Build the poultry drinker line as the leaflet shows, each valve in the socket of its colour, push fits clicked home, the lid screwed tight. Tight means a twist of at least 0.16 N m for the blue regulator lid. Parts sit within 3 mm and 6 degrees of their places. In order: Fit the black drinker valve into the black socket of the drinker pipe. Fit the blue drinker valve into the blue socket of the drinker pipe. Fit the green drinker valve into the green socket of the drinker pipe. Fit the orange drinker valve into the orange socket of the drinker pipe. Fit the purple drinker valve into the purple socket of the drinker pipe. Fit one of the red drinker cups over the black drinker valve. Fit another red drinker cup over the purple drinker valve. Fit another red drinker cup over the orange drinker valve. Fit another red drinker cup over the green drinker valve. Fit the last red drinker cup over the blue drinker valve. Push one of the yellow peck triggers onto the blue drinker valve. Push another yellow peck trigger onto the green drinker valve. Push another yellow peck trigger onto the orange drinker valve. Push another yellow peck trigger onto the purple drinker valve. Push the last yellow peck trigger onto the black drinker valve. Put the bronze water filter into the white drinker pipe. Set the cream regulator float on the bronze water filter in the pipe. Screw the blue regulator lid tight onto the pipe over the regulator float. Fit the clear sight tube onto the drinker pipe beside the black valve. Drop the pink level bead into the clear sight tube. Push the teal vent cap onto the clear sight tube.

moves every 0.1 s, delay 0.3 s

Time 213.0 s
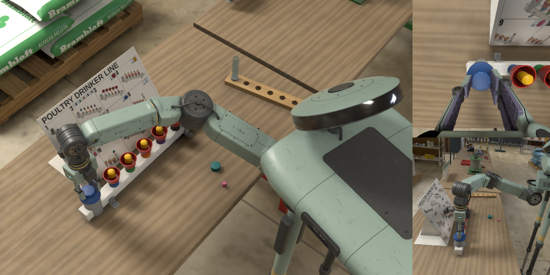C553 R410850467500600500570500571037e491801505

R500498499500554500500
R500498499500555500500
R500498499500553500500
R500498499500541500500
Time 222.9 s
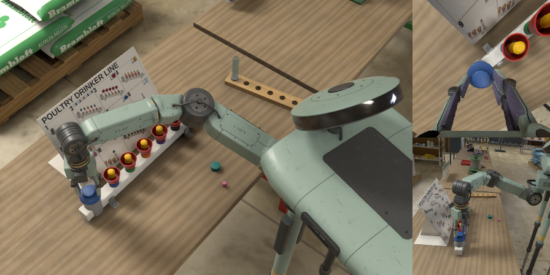C553 R410847467500600500598500518046e492798504

R533482539500481500500
R534488541500481499500
R535491542500481499500
R535492542500480499500
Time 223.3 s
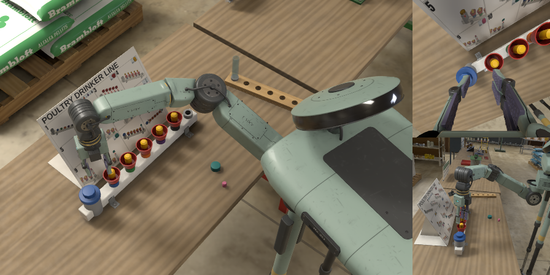C553 R420836479499600500592501539046e500792513

R534494542500481499500
R535496543500481499500
R535497541500481499500e535508526
R535497542500481499500
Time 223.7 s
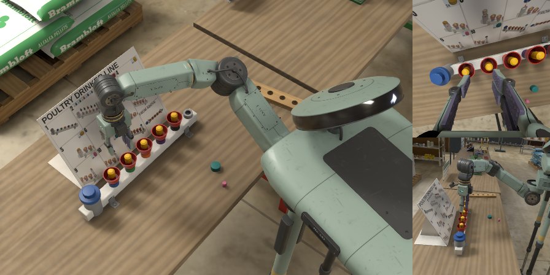C553 R435831497499600500576500565046e515790528

R535498543500481499500
R535499542500481499500
R535499542500481499500
R535500542500481499500
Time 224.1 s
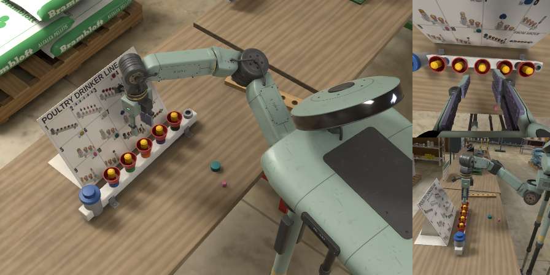C553 R450830516499600500555500583046e532793540

R534500542500481500500
R535501542500481500500e537505508
R535501542500481499500e537499503
R535501542501481499500
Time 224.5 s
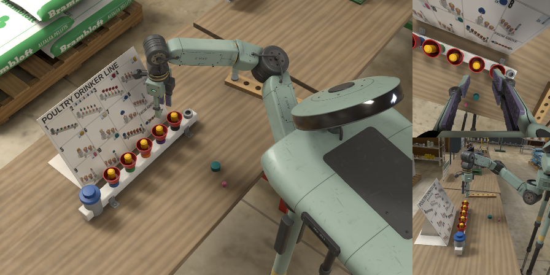C553 R465830534500600500529500596046e548797547

R535502542500481500500e533501501
R535503542500481500500e533498499
R535503542501481499500e528502499
R534503541501481499500e524507500
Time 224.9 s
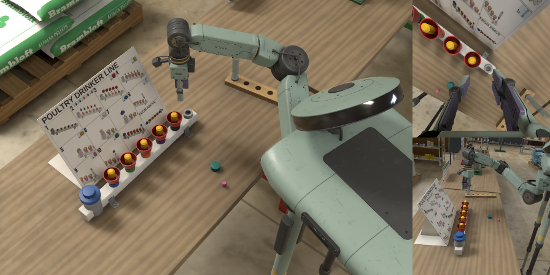C553 R480830553500600500501500600046e564799550

R535505542500481500500e523499497
R535505542500481500500e522498496
R535504541501481500500
R535506542501480500500
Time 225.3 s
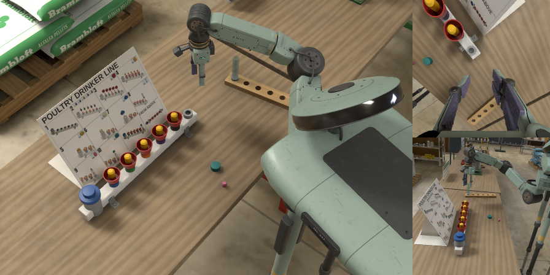C553 R495832571500600500472500596046e577800550

R535508542500480500500e513499497
R534508541500481499500e509496496
R533508540501482500500
R528511534501484500500
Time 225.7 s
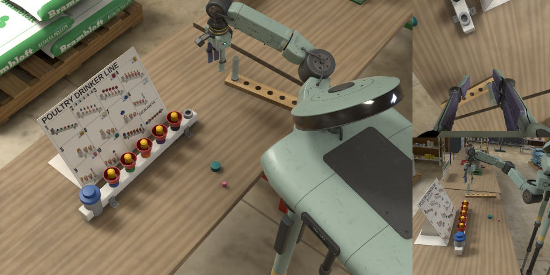C553 R510834590499600499446500584046e585802549

R523513529501486500500
R513512516501491499500
R506511507501495499500
R501507502
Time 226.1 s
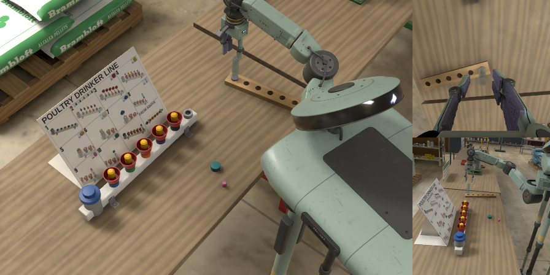C553 R524839606500600499427500568046e588803549

hold
R500500500500500500500
hold
R499502500
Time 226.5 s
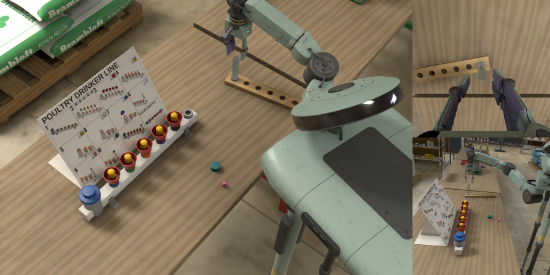C553 R526842609500600500422500563046e589805549

R499510500
R500520500
R500526499
R500527500
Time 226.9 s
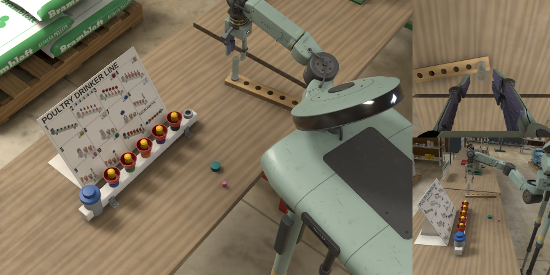C553 R526843609500600500422500563046e589806549

R500520500
R500514500
R500507500
R500502500
